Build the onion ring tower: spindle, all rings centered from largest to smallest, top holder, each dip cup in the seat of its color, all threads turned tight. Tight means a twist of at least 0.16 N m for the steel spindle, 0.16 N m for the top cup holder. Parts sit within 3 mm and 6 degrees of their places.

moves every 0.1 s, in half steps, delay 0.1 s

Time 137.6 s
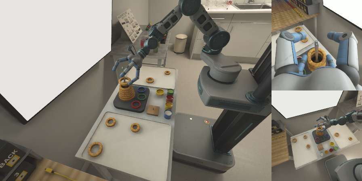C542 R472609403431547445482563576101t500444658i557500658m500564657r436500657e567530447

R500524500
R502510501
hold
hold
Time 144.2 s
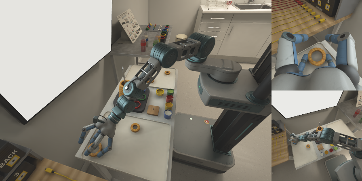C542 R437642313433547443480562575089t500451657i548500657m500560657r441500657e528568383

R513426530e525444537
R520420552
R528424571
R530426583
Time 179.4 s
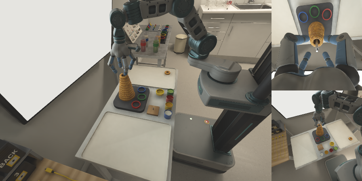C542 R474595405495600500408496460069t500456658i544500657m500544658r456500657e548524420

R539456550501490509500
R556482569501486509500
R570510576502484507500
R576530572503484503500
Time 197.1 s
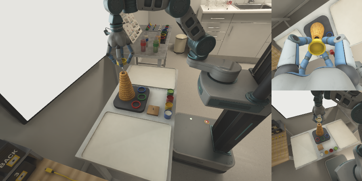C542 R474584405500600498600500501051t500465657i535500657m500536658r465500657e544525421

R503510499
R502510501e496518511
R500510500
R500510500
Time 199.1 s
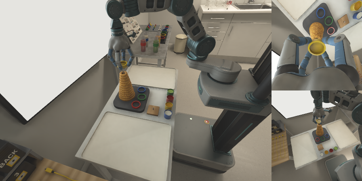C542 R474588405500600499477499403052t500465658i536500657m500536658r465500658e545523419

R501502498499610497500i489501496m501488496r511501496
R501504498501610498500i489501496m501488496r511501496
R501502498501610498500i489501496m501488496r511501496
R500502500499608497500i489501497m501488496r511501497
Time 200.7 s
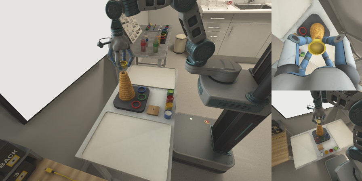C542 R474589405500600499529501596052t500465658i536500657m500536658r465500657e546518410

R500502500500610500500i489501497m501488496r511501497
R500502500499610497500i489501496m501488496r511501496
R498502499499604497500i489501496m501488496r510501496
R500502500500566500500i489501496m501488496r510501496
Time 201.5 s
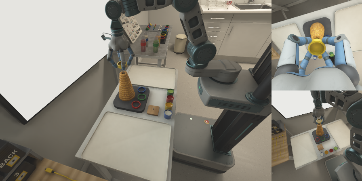C542 R474589405500600499596500527052t500465658i536500657m500536658r465500657e546517406

Rt500504499i494501498m501494498r505501498
Rt500501500i499500500m500501500r499500500
Rt500498500i502500500m500502500r498500500
Rt500496500i504500500m500504500r496500500
Rt500491500i508500500m500508500r492500500
Ri509500500r494500500
Rt500496500i504500500m500504500r496500500
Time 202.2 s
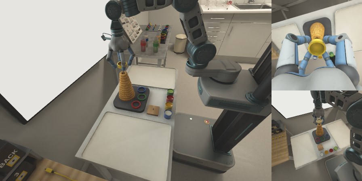C542 R474589405500600499596500527066t500458658i542500657m500542658r458500657e546517406

hold
R500500500500474500500i499500500m500499499
R500500500499430502500i499500500
R500500500499398502500
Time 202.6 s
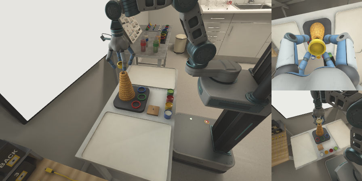C542 R474589405500600499592500540070t500455658i545500657m500544657r456500657e546517406

R500500500501388503500
R500500500501388503500e500502519
R500500500499388502500
R501500503500386500500
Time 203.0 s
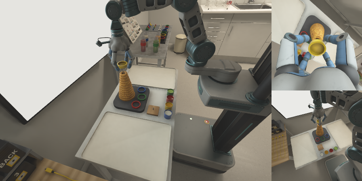C542 R474589405500600499535501594069t500455658i545500657m500544657r456500657e546517409

R500500500500386500500
R501500498499386502500
R499500502499388502500
R501500503499388502500
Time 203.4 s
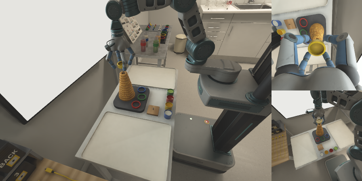C542 R474589405500600499454501589069t500455658i545500657m500544657r456500657e546518412

R501500498499386502500
R500500500499386502500
R499500502502388501500
R500500500502388501500
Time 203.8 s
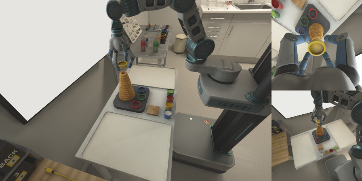C542 R474589405500600498404500527069t500455658i545500657m500544657r456500657e546519414

R501500498499386502500
R500500500499386502500e498512516
R500500500499386502500
R500500500500388500500
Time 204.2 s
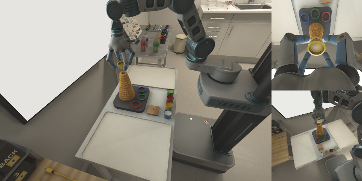C542 R474589405500600499415499447069t500455658i545500657m500544657r456500657e546521416

R500500500502388501500
R500500500501388503500
R500500500499388502500
R500500500499386502500
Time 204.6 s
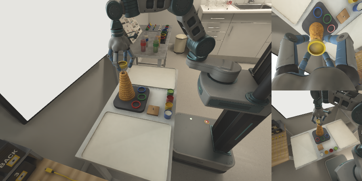C542 R474589405500600499481499402069t500455658i545500657m500544657r456500657e545523418

R500500500499386502500
R502500501499386502500
R502500501501388503500
R500500500501388503500
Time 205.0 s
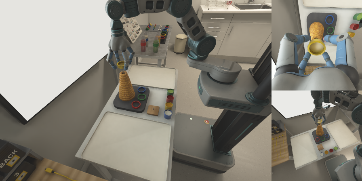C542 R475589405500600498560499420069t500455658i545500657m500544657r456500657e545525420

R500498500499388502500e492524516
R500500500499386502500
R499502502499386502500
R500502500499388502500e478512513
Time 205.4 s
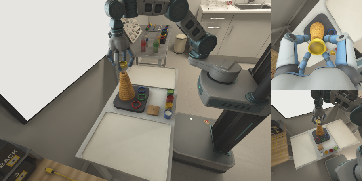C542 R474589405500600499599500490069t500455658i545500657m500544657r456500657e544530423

R500502500500388500500e466510507
R499502502500412500500
R500502500498456499500
hold
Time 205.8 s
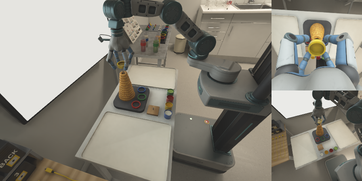C542 R474589405500600499583501556069t500455658i545500657m500544657r456500657e538533425

R502500501
Rt500512499i489500500m500489500r511500500
hold
Rt500501500i499500500m500499500r502500500
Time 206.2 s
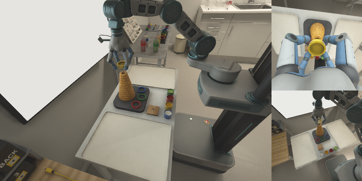C542 R474589405500600498582501557058t500462657i539500657m500539657r461500658e538532425

Rt500502499i496500498m500496498r504500498
Rt500506498i491500497m500490497r509500497
Ri490500497m500490497r510500497
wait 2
R500500500500524500500
R500500500501568498500
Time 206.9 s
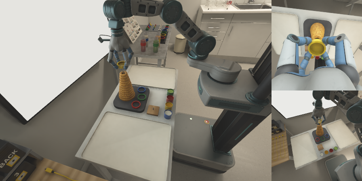C542 R474589405500600498582501557053t500464657i537500657m500537657r464500657e538532425

R500500500501602498500
R500500500501612498500
R500500500500612500500
R500500500501612498500
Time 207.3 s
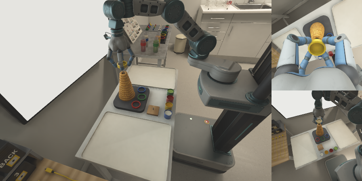C542 R474589405500600498600500498053t500464657i537500657m500537657r464500657e540531425

R500500500501614498500
R501500498501614498500
R501500498501612498500
R501500498501612498500
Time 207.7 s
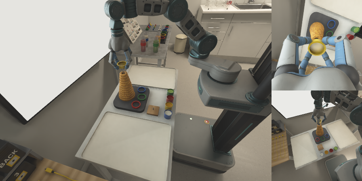C542 R474589405500600498566499424053t500464657i537500657m500536657r464500657e544530423

R501500498501612498500
R501500498501612498500
R501500498501612498500
R500500500501612498500
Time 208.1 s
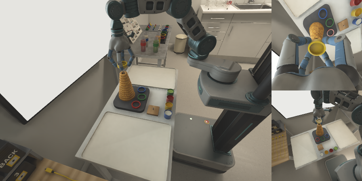C542 R474589405500600499489499401053t500464657i536500657m500536657r464500657e545525421

R500500500499612497500
R501500498498614499500
R501500498500614500500
R501500498501612498500
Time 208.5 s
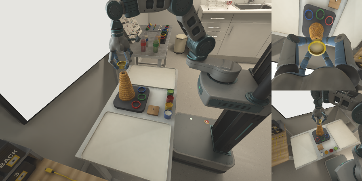C542 R474589405500600499420499440053t500464657i536500657m500536657r464500657e546522419

R498500499499612497500
R498500499499614497500
R500500500498614499500e501496498
R500500500500614500500
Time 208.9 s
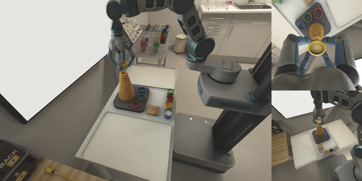C542 R475589405500600499402501519053t500464657i536500656m500536657r464500657e546521416

R500500500500612500500
R498500499501612498500
R498500499499614497500
R500500500498614499500
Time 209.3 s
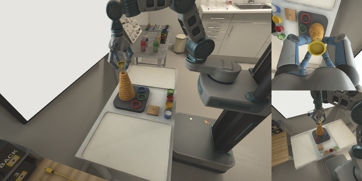C542 R475589405500600499447501585053t500464657i536500656m500536657r464500657e546520414

R500500500500614500500
R500500500501614498500
R498500499501614498500e500496494
R500500500500612500500
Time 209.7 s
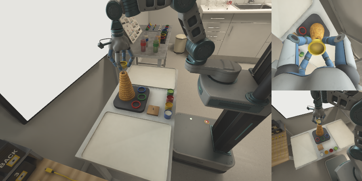C542 R474589405500600499526501596053t500464657i536500656m500536657r464500657e546518411

R500500500500612500500
R500500500499614497500
R500500500501590498500
R500500500500546500500
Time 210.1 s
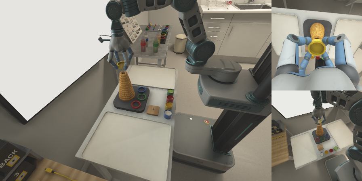C542 R474589405500600498589501546053t500464657i536500656m500536657r464500657e546517410

hold
hold
hold
Rt500502499i496500499m500496499r504500499
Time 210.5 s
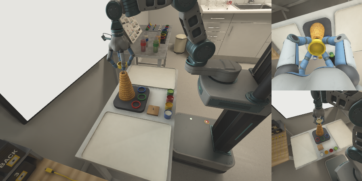C542 R474589405500600499596501527053t500464657i536500656m500536657r464500657e546517409

Rt500499500i499500500m500499500r499500500
Rt500498500i502500500m500502500r498500500
Rt500496500i504500500m500504500r496500500
Rt500494500i506500500m500506500r494500500
Ri506500500m500506500
Ri503500500m500503500r496500500
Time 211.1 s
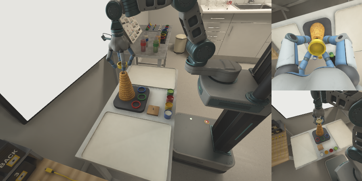C542 R474589405500600499596501528064t500458657i541500657m500541657r459500657e546517409

Rt500498500
R500500500500476500500
R500500500500434500500i501500501
R500500500500404500500
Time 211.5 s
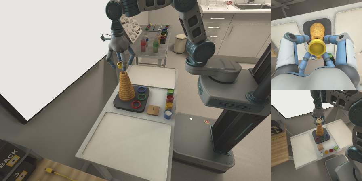C542 R474589405500600499592501539069t500456657i543500657m500543657r456500657e546517409

R500500500499394502500
R500500500499392502500
R500500500499392502500m500501501
R499500502499392502500
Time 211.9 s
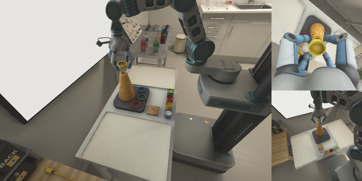C542 R474589405500600499539501592069t500456657i545500658m500544657r456500657e546518411

R500500500499392502500e500508517
R502500501499392502500
R502500501501392503500
R500500500501392503500
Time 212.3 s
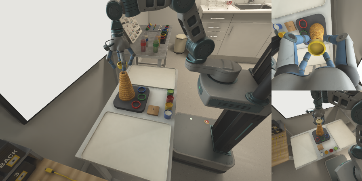C542 R474589405500600498462501592070t500456657i545500658m500545658r456500657e546519414

R500500500500392500500
R499500502500394500500
R500500500499394502500
R500500500499392502500
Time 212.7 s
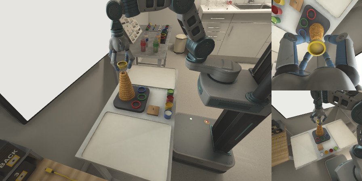C542 R474589405500600499408501539070t500456657i545500658m500545658r456500657e546520416

R500500500499392502500
R500500500502392501500
R500500500501392503500e498514512
R501500498499392502500
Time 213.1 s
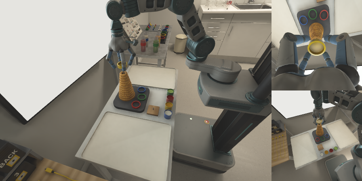C542 R474589405500600499408499462070t500456657i544500658m500545658r456500657e546522417

R501500503500394500500
R500500500502394501500
R501500498499392502500
R500500500499392502500
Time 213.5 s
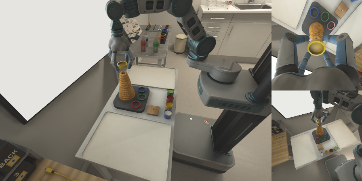C542 R474589405500600499462499408070t500456657i544500658m500545658r456500657e545524420

R499500502499392502500
R500500500501392503500
R500500500501392503500
R500500500499392502500
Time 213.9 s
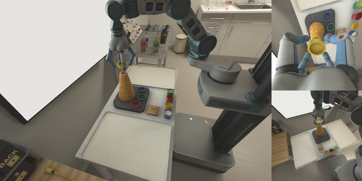C542 R474589405500600499539499408070t500456657i544500658m500545658r456500657e545527422

R500500500500394500500
R500502500500394500500
R502500501499392502500
R500500500499392502500
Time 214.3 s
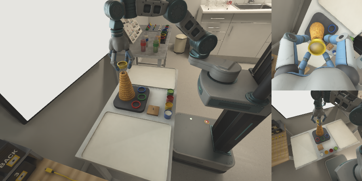C542 R474589405500600499593499462070t500456657i544500658m500545658r456500657e543531424

R499502502499394502500
R500502500500394500500
R500500500500394500500
R501500498500416500500e479498494
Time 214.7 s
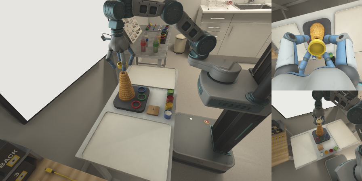C542 R474589405500600499592500539070t500456657i544500658m500545658r456500657e539533425

R502502501498458499500
hold
R502500501
R500498500500502500500t500511501i488500500m500488500r511500501
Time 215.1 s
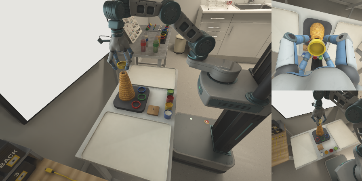C542 R475590405500600498577501564070t500456657i544500658m500545658r456500657e537533425

R498500499
Rt500501500i497500499m500497499r502500500
R500500500t500502499i494500498m500493498r506500498
Rt500506497i489500496m500488496r511500496
Ri488500496
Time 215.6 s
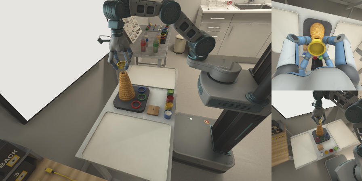C542 R474590405500600499578501563055t500463657i537500657m500537658r463500658e537533425

R500498500500524500500t500506498m500488496
R500498500500568500500i489500497
R500498500500602500500
R500498500500614500500
